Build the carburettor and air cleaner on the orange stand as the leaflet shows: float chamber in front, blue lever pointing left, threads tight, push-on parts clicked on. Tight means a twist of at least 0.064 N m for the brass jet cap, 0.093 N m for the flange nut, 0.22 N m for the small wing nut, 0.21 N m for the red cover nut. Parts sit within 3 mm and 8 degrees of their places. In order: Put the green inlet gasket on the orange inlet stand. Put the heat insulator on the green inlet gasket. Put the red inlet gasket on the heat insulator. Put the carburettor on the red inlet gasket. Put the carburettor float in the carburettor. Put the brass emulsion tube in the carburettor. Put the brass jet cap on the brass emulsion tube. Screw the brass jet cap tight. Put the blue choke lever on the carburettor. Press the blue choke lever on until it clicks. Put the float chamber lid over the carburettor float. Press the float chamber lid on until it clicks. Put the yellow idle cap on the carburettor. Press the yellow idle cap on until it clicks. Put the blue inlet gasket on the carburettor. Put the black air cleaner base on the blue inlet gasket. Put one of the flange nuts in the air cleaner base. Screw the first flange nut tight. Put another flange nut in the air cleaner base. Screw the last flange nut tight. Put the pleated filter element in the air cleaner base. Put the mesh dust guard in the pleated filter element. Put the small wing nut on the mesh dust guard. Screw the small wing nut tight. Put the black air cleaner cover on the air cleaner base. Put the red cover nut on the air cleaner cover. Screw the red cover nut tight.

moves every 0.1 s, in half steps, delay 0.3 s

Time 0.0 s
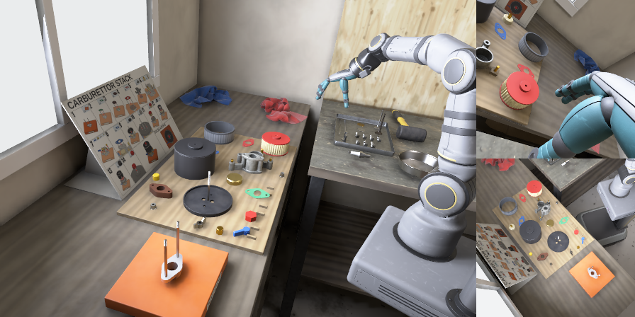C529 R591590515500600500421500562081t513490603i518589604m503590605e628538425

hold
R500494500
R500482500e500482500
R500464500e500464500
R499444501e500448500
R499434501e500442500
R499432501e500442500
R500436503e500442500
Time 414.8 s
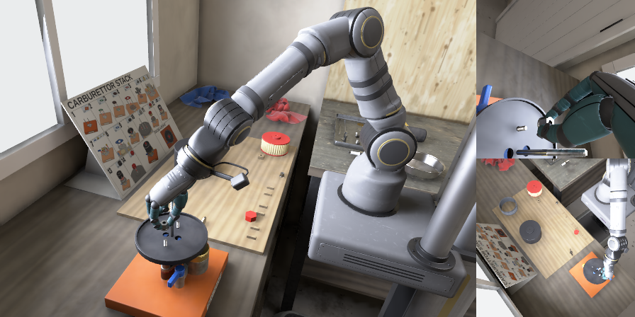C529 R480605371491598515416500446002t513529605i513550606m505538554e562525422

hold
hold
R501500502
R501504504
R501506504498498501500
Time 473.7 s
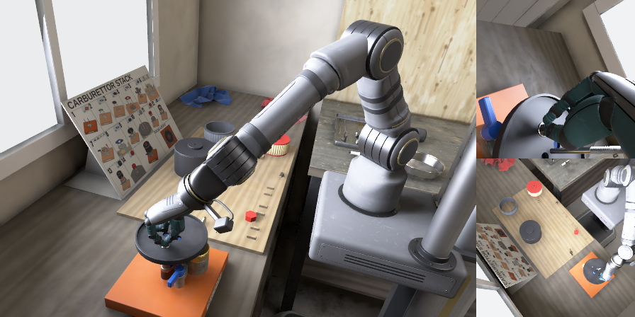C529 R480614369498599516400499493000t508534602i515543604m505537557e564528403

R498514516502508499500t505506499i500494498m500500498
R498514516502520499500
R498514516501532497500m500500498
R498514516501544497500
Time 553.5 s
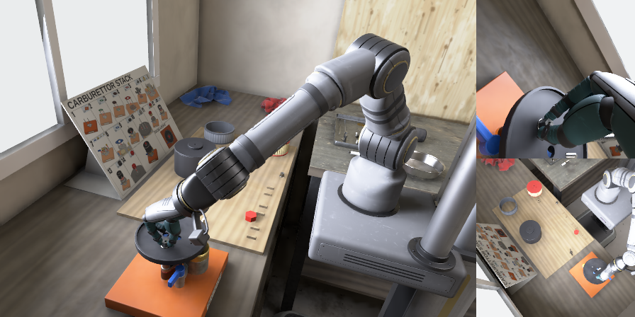C529 R480616370504599516404500528001t512529605i514547606m505537563e564533393

R501496504503498514500
R503498501507494523500
R504500500507494523500t501499500
hold
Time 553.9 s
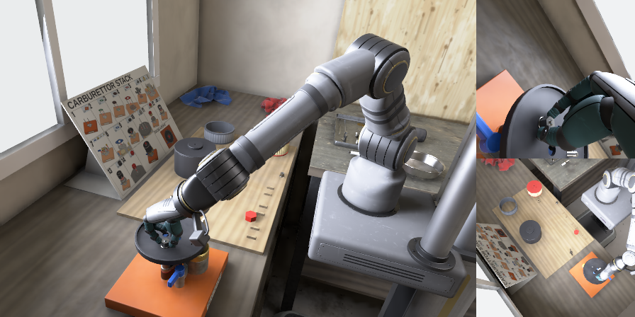C529 R480616371504599517404499528008t512525605i513554605m505537562e564533393

hold
hold
hold
hold
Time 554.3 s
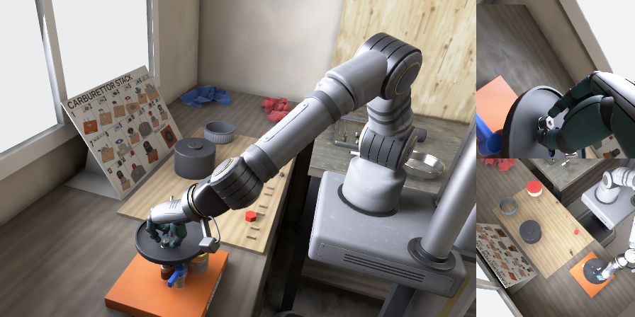C529 R480616371493598520404488525010t513523605i513555605m505537562e567532391

hold
R499500503500488500500
R499500503500476500500
R500502504500464500500
R501502504498462501500
R501502504500470500500
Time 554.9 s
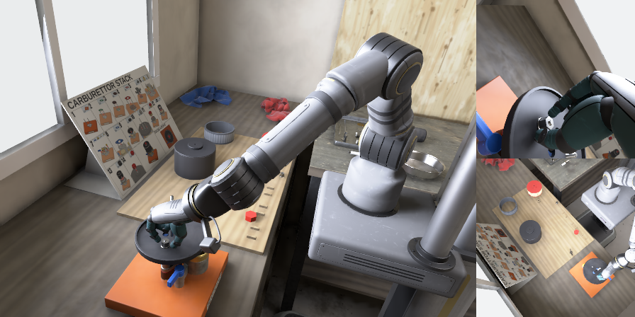C529 R480616371493598520404488525010t513523605i513556605m505537562e568532391

hold
hold
hold
hold
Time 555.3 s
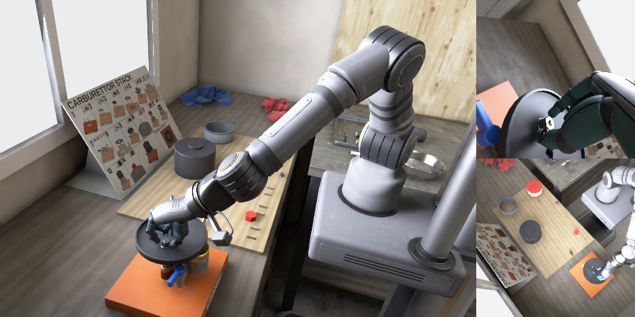C529 R480616371489598518401488507010t513523605i513556605m505537562e569529394

Rt500503500i500498500
Rt499505500i500496500
hold
Rt500505500i501496500
Rt500505500i500496500
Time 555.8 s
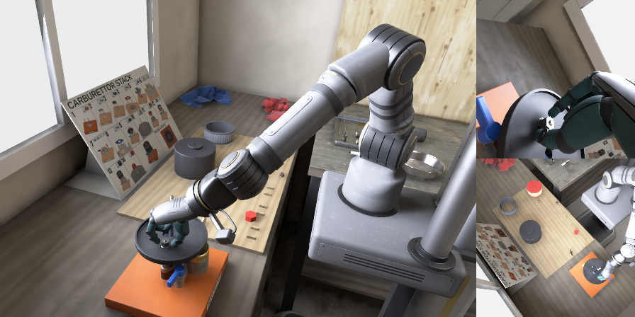C529 R480616371489598518401488503010t513524605i513555605m505537562e569529394

Rt500505500i500496500
Rt500505500i500495500
Rt500505500i501495500
Rt500506500i501494500
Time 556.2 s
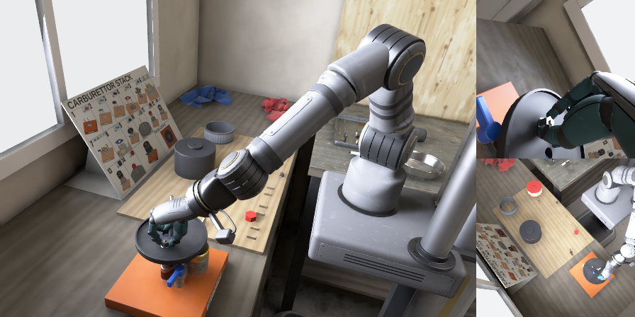C529 R480616371489598518401488503002t513529605i513551605m505537562e569529394

Ri501493499
Rt501509497i501492497
Rt502512496i502489496m500500497
Rt502513496i501488496m500500497
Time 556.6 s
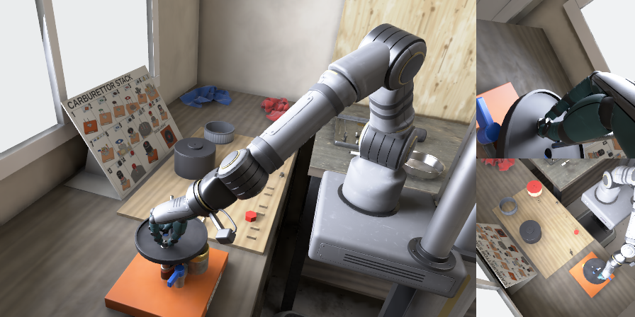C529 R480616371488598518401488503000t512531606i513549606m505537563e570529395

Rt503514496
R498512507499500498500m500500497
Ri502488496m500500497
hold
